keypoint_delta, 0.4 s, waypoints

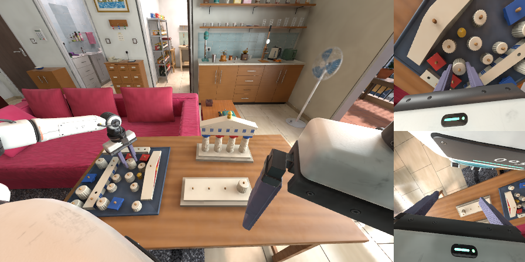R 138 220 41, 0 100 0, -87 0 49, 128. L -348 550 445, 0 100 0, -55 0 -83, 41. Base. Camera 593, 0 61 79, 100 0 0

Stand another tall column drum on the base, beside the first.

R500500500 L515459495507500511493500490 B500500500
